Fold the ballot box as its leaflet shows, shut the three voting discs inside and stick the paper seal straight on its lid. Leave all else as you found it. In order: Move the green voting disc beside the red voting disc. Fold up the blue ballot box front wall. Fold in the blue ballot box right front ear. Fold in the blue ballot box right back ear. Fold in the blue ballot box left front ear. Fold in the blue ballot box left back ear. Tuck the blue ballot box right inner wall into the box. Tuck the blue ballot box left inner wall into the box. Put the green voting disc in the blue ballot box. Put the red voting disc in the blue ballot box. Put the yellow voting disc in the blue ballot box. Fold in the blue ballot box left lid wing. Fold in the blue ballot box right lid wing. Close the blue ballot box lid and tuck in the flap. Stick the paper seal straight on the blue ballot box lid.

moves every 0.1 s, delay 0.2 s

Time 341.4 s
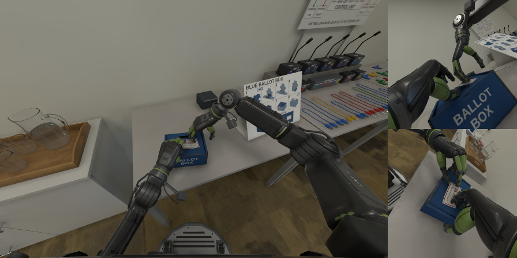C547 R515619343508600502401509490063t515510624i521586625m505589625r488584622l473586609e592582303 L492614330534553578479585451013t515474625i515436625m506456574r490460566l478461559e426631223 E500546

R503509502m499495502 L485500500497518502500
Rm498495502 L486500500497519502500
Rm498495502 L486499501498519502500
Rm498494501 L486498501498518503500
L486499501497517503500
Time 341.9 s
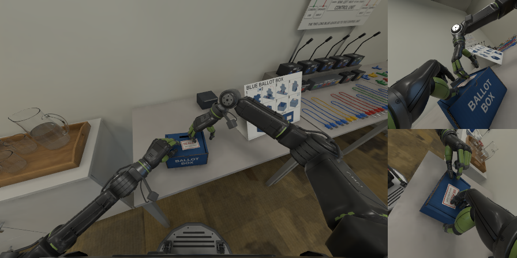C547 R515619343508600502401509490061t515510624i521584625m504587626r488584622l473586609e592582303 L486614328555558561460582458009t515470625i515436625m506456574r490460566l478461560e393609240 E500546

Rm499493501 L488502501497513502500
L491505501498508501500
L495508500499504500500
L497509500
Lt499501500
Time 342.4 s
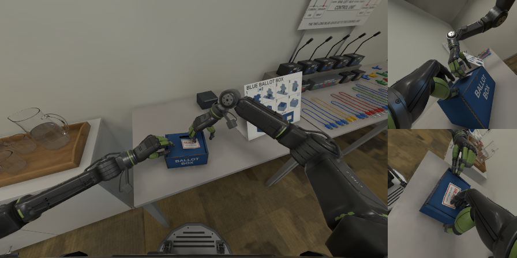C547 R515619343508600502401509490059t515510624i521584625m504584625r488584622l473586609e592582302 L480615328565561545449579465009t515470625i515436625m506456574r490460566l478461560e383592249 E500546

L501505501500500501500t499505500
Lt499508501
Lt499510501
Lt499511502
Rm500495501 L501505501t498512502
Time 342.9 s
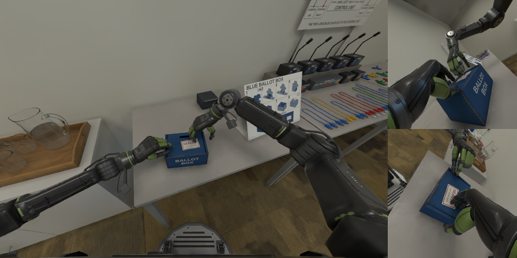C547 R515619344509600502401509490059t515510624i521584625m504584625r488584622l473586609e592582303 L479617328566561544449579466002t516463623i515436625m506456574r490460566l478461560e382591249 E500546

L501507501t498513503
L501508501t498515503
L501509501t498517503
R505509501 Lt499519504
L501508502t499521504
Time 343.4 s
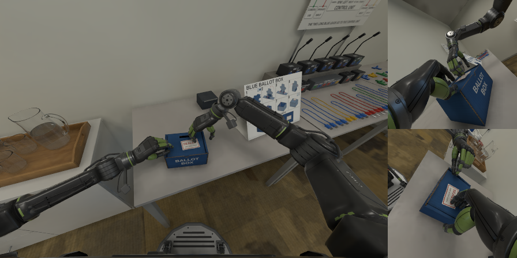C547 R515619344509600502401509490059t515510624i521584625m504584625r488584622l473586609e592582303 L479617327566561544449579467001t515462622i515436625m506456574r490460566l478461560e382591249 E500546

R505510501 Lt499523504
Rm500494501 Lt499524504
L501500501500500500500t499525503
L501501501t500526503
L501504502t500524502
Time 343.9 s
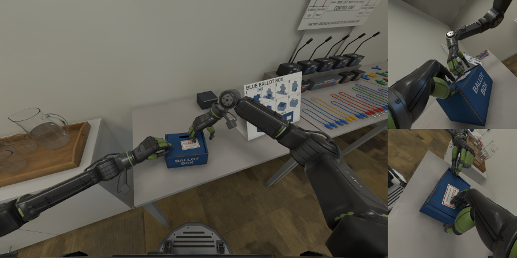C547 R515619344508600502401509490059t515510624i521584625m504584625r488584622l473586609e592582303 L479617328566561544449579467003t515464623i515436625m506456574r490460566l478461560e382591249 E500546

L502505501499499501500t500522502
L506503500
L515502499
L524504499t501518501
L529505500t503515501
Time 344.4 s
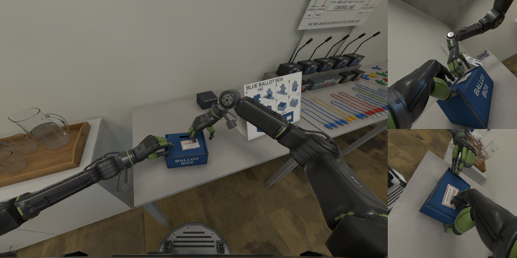C547 R515619344508600502401509490059t515510624i521583625m504583625r488584622l473586609e592582303 L480615328566561544449579467011t513472625i515436625m506456574r490460566l478461560e382591250 E500546

L528506501t504514501
Rm501496501 L525507502t505512501
L522508502t505511501
L516509503t505511501
Ri499500500m500496501 L510510503t505511502
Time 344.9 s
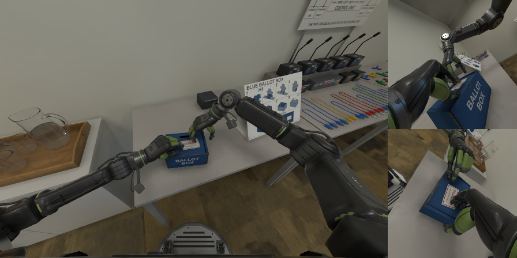C547 R515619344508600502401509490058t515510624i521583625m504583625r488584622l473586609e593582303 L493615327566561544448579467013t513474625i515436625m506456574r490460566l478461560e389599256 E500546

Lt504511502
Rm500496501 L504508501
Lt503513502
Lt503513502
hold
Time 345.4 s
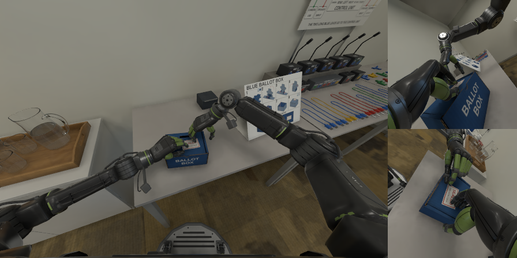C547 R515619344508600502401509490058t515510624i521584625m504583625r488584622l473586609e593582303 L495616328566561544449579467008t515470624i515436625m506456574r490460566l478461560e390600257 E500546

Rm500497501 L504505501
L503503501
L503502503
Ri501499500 L503503504t502512502
L502504504
L502504505t500510502
L502504506t499510502
